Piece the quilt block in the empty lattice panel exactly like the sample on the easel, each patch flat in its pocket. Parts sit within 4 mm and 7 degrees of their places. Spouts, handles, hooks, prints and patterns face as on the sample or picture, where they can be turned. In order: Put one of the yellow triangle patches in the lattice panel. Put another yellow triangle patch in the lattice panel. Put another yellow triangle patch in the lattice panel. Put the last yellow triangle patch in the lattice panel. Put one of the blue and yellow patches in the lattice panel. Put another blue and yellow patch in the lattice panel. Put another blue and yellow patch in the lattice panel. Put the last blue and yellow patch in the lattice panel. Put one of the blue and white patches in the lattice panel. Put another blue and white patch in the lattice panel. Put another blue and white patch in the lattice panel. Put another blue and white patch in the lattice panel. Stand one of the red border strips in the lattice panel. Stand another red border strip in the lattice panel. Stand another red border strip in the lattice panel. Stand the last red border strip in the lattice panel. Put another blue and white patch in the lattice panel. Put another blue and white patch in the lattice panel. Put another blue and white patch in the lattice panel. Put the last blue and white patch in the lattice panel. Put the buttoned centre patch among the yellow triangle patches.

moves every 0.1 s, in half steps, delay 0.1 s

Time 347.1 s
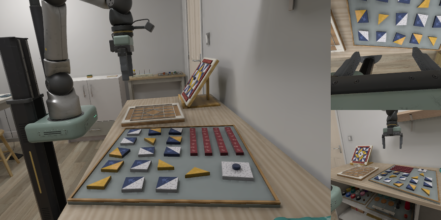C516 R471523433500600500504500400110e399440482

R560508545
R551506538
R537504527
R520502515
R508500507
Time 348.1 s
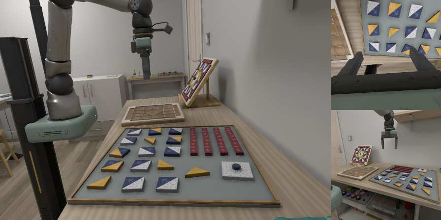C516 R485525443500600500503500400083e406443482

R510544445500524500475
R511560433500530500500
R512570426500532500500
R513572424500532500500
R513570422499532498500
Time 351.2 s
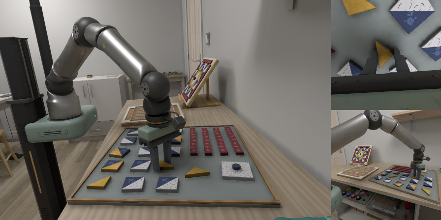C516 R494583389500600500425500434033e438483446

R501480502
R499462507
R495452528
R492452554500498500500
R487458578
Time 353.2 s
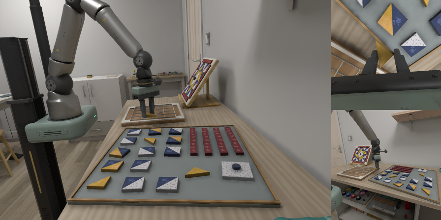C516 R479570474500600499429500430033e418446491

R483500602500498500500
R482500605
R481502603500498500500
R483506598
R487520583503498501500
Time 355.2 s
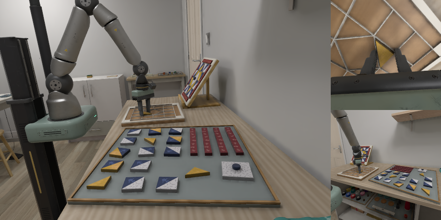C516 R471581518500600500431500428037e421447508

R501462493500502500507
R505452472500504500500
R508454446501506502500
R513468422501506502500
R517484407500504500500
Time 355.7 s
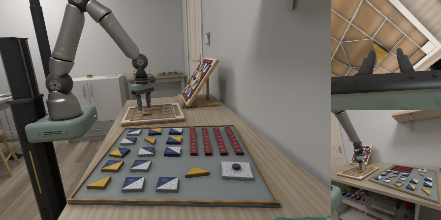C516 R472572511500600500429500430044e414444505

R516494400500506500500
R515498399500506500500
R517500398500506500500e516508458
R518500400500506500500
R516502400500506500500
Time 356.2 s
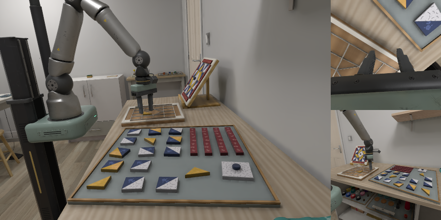C516 R477569484500600501425500434044e416444495

R516500400497504499500
R517500398497504499500
R516500400500506500500
R516504400500506500500
R515510403500506500500
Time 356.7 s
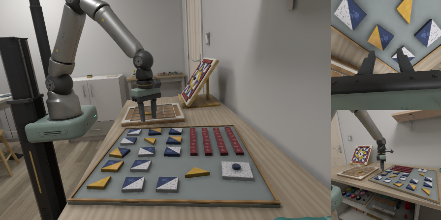C516 R481569456500600500422500437044e421449484

R514522419500506500500
R510534440500506500500
R506534464497504499500
R501528484
R502514495
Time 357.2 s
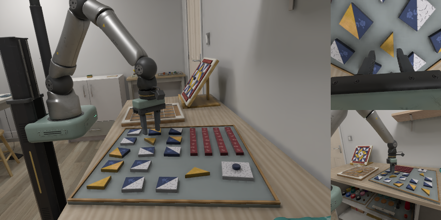C516 R484576437500600500419500441044e429456473

hold
hold
hold
R498516501500502500500
R498530501
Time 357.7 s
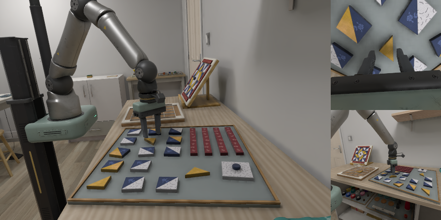C516 R485578436500600500419500442044e430457473

R500528500
R500516500
hold
R500502500
R500500500500500500487
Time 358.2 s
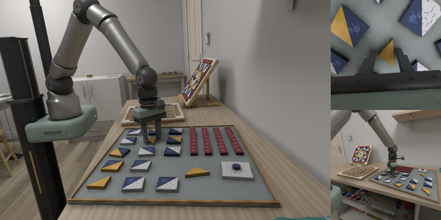C516 R484583436500600500418500442044e432460471

hold
hold
hold
R500496500
R499480503
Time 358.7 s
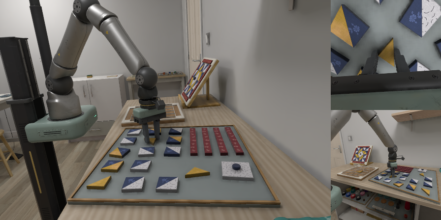C516 R484583436500600500418500442033e432460471

R500464509
R502454528500498500500
R504452551500496500500
R506458576500494500500
R507470592500494500500
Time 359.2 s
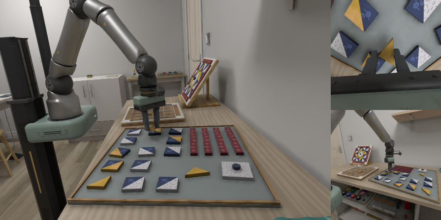C516 R485572444500600500420500440033e427454477

R507484598501494502500
R505494599
R508500600500496500500
R506500600502494499500
R506500600502494499500
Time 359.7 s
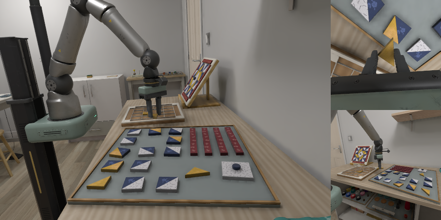C516 R487569472500600500423500436033e424449490

R508500600500496500500
R508500600500496500500e501498530
R508500600500494500500
R506500600500494500500
R507500602500494500500
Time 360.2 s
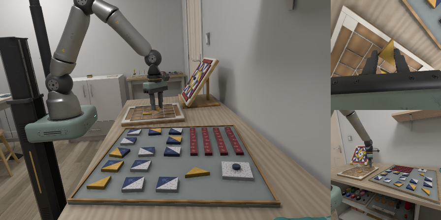C516 R489569499500600500426500433033e423448499

R507500598502496499500
R507502598502496499500
R506502600501494502500
R507506598501494502500
R506520581500496500500
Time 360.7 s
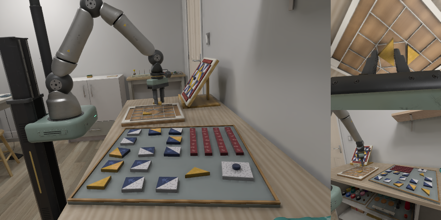C516 R490570527499600500429500429033e425449510

R503534560502496499500
R502534534502496499500
R502528514
R500516504
R500504500
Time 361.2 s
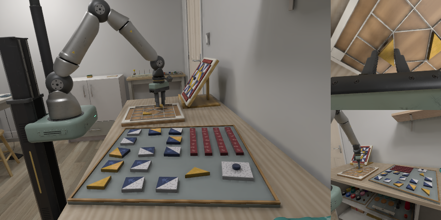C516 R491577539500600500431500427033e431454517

hold
hold
R500504500500498500500
R500508500500496500500
R500512500
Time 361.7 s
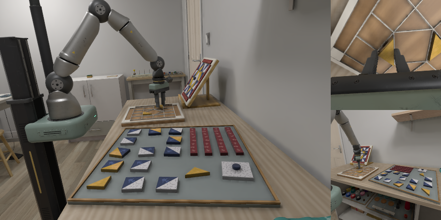C516 R491578539500600500432500427033e432454517

R500516500
R500514500
R500508500500500500504
hold
R500502500
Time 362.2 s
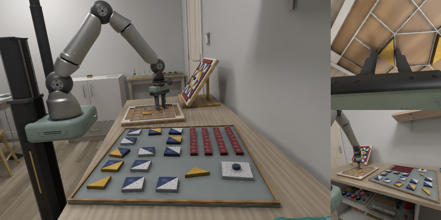C516 R491581539500600500433500426037e433456518

hold
R500496500
R499480498500498500500
R498462492500494500507
R493454470500488500500
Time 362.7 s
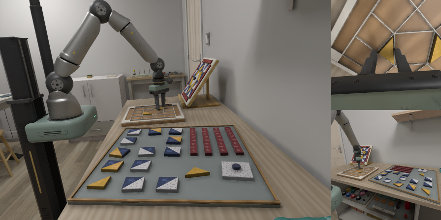C516 R491578539500600500434500425037e432455517

R488454446500480500500
R483468420500478500500
R479484402498478501500
R478494394498476501500
R478498394500476500500
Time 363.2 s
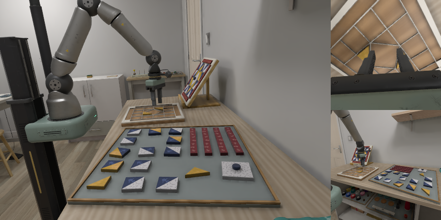C516 R487569519500600500449500414044e424448507

R479500395500478500500
R477500396500478500500
R479500395500478500500
R478500394498476501500
R479500395498476501500
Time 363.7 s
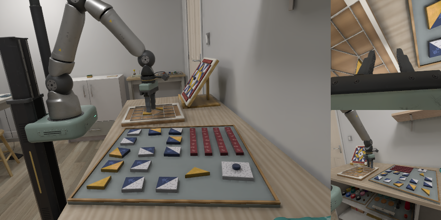C516 R481569489500600500469501405044e419446495

R479500395500478500500
R478500394500478500500
R477500396500476500500
R477500396498476501500e488508450
R478500394498478501500
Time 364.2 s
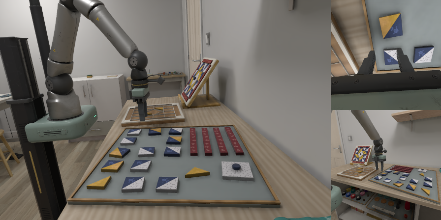C516 R475569460500600501491501400044e415446483

R480500393500478500500
R479500395500476500500
R479500395500476500500
R477500396498478501500
R478502394497478499500
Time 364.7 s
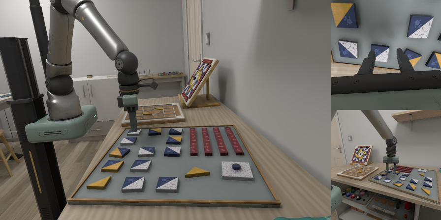C516 R469569430500600501514501401044e413449469

R478502394499478498500
R478500394500476500500
R479500395500476500500
R479500395498478501500
R479500395498478501500
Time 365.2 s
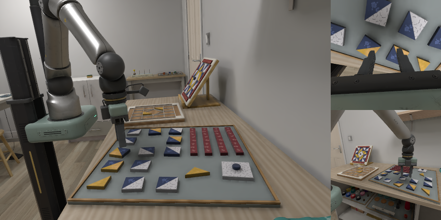C516 R463569401500600501535501406044e411456453

R479498395500476500500
R478498398499476498500
R482496416499478498500
R487494438500480500500
R494494463498484501500
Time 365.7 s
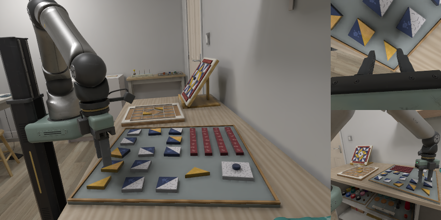C516 R457569375500600501555501416044e408467439

R497496484498490501500
R498496496
hold
hold
hold
R497536499
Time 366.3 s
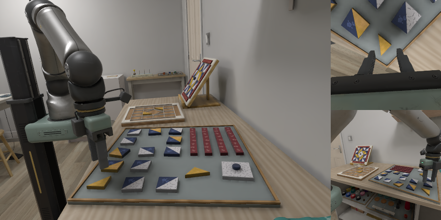C516 R456568371500600500560500420044e408469436

R495568498
R495568498
R496548500
R498530501
R500518500
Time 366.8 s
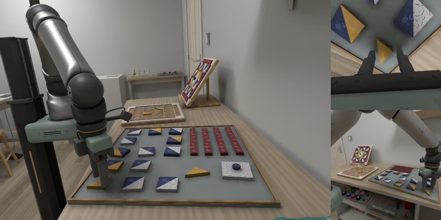C516 R455581371500600500560500420044e409474432

R500508500
R500502500
hold
R500498500500502500487
R500500500
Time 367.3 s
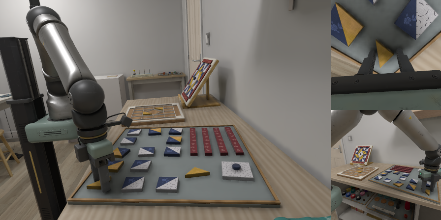C516 R455583371500600500560500420044e410476432

hold
hold
R501490502
R502470504
R504456518500498500500
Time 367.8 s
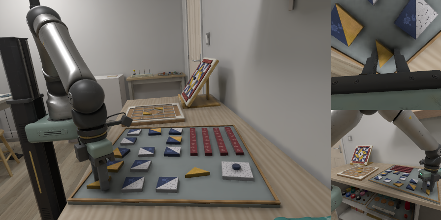C516 R455583371500600500559500419033e410475432

R511452543500496500500
R519456570
R522464591500498500500
R525476603500496500500
R527488607500496500500
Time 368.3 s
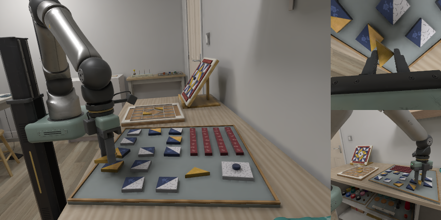C516 R459571386500600500561500421033e408463443

R527498608502496499500
R527500608502496499500
R527500607
R527500607501496502500
R527500607
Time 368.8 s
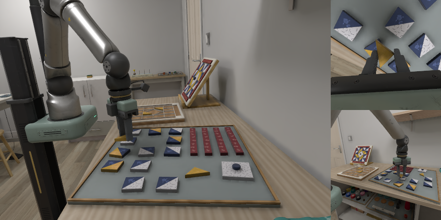C516 R466569416501600500564499423033e410453458

R529500608500496500500
R527500608
R527500608502496499500e508488536
R527500608e509490533
R527500607500496500500
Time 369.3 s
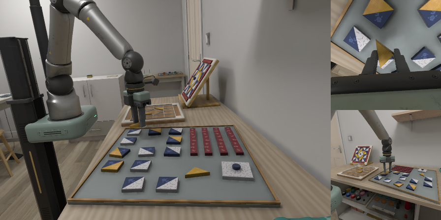C516 R474569446500600500567500425033e413449470

R527500608500496500500
R527500608500496500500
R527500608
R527500608503496501500
R527500607503496501500
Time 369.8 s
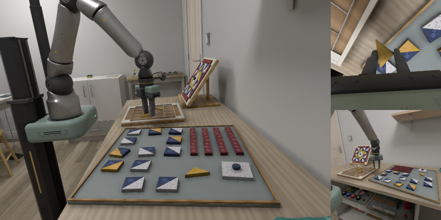C516 R481569476500600499569499427033e417447482

R527500607500496500500
R527500608
R527502608502496499500
R524514597
R520528577500496500500
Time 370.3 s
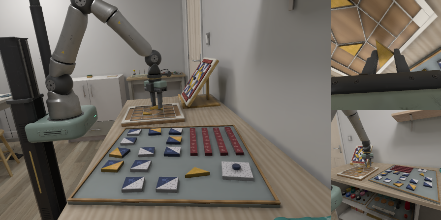C516 R489570506500600500571500430033e424449492

R514536551
R507532525
R502520508
R499508503
R500502500
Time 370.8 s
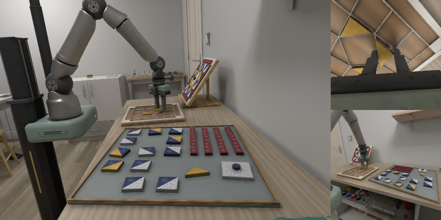C516 R492577518500600500573500431034e432454497

hold
hold
R500504500
R500508500
R499512498
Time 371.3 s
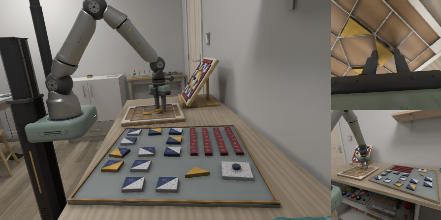C516 R492578518500600500573500431034e433454497

R499514498
R500514500
R500510500500502500504
hold
hold
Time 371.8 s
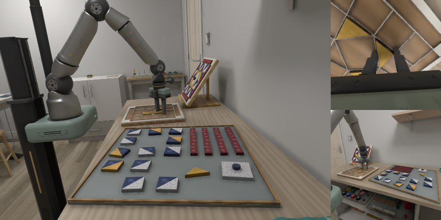C516 R492581518500600500572500431035e435455497

hold
R502496499
R502480499
R501464493500504500507
R506454471500512500500
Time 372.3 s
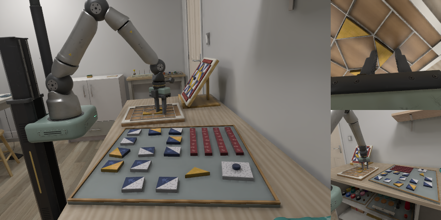C516 R492579518500600500572500431038e434455497

R515454447500520500500
R522468424500524500500
R528482408500524500500
R529494399500522500500
R529500399500522500500
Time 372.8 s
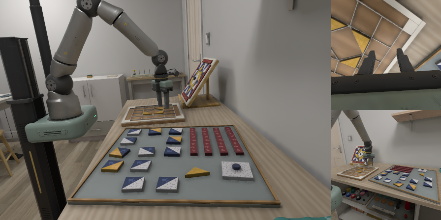C516 R497569502500600500558500419045e429452491

R529500399500524500500
R529500399500524500500e513520457
R529500399500524500500e515522456
R529502399500524500500e517524459
R529500401500522500500e517528461
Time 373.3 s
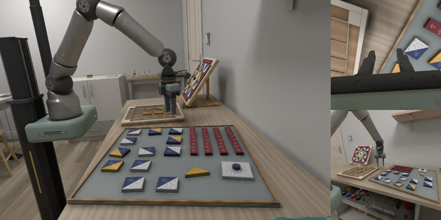C516 R505569473500600501539501408045e432457480

R529500399498522501500e517530461
R529500399497524499500
R528502403499524498500
R522512422500520500500
R513518448500516500500
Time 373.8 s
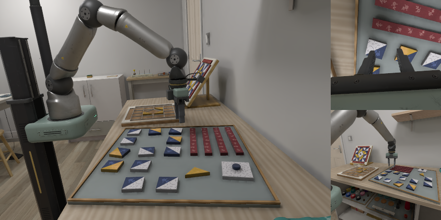C516 R513569446500600500517500401045e438466469

R508512474499510498500
hold
hold
hold
B500499500
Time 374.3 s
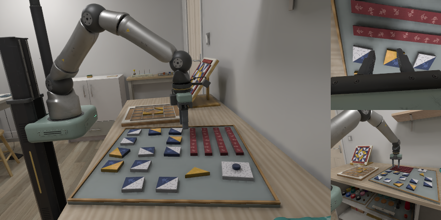C516 R515572438500600500509500400045e440470466

B500493500
B500481500
B500468500
B500456500
B500448500
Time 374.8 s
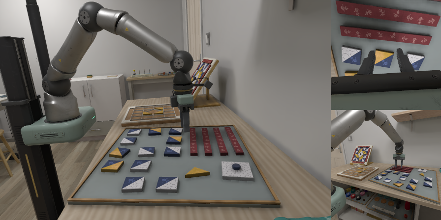C516 R515572429501600500509500400045e440469458

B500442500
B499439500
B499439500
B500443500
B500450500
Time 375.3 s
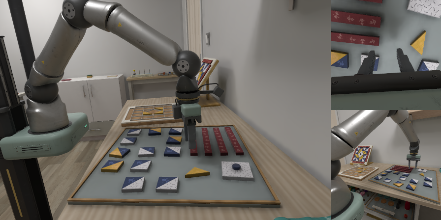C516 R516572396501600500509500400045e441470426

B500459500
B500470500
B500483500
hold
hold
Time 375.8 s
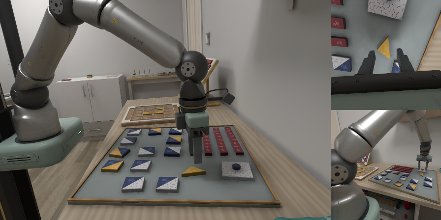C516 R517572378501600500509500400045e442470406

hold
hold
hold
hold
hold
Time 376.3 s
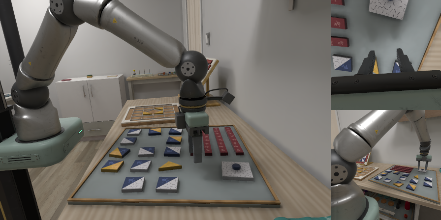C516 R517572379501600500509500400045e442470406

R481496511
R460490523
R438484537
R426484545
R436484538501500502500
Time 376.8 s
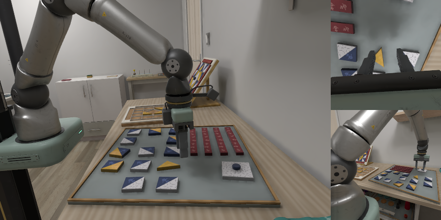C516 R506570385501600500509500400045e436463409

R454490525
R477496513
hold
R500500500
hold
